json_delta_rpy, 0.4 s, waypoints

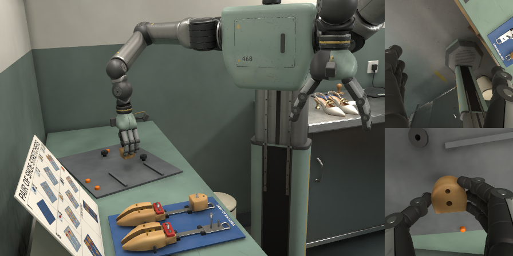R 215 -519 943, 0 -1 -100, 52 85 0, 47, tips 0 -33 144, 23 21 146, 0 31 146, -23 31 146. L 499 255 1207, 0 0 -100, 0 -100 0, 126, tips 0 76 145, 23 -74 147, 0 -74 147, -23 -74 147. Base. Camera 1325 353 1429, -85 -45 -29, -45 89 -4

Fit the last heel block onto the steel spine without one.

{"right": {"position": {"x": 80.0, "y": 122.1, "z": 10.1}, "rotation": {"roll": 0.6, "pitch": 0.0, "yaw": -4.0}, "grip": 0.25, "thumb": {"thumb_x": 0.0, "thumb_y": 26.5, "thumb_z": -8.9}, "index": {"index_x": 0.0, "index_y": -13.5, "index_z": -4.8}, "middle": {"middle_x": 0.0, "middle_y": -16.8, "middle_z": -4.0}, "ring": {"ring_x": 0.0, "ring_y": -16.8, "ring_z": -4.0}}, "left": {"position": {"x": -0.3, "y": 0.0, "z": 0.1}, "rotation": {"roll": -0.1, "pitch": -0.1, "yaw": 0.0}}, "base": {"forward": 0.1, "left": 0.1, "turn_left": 0.0}}
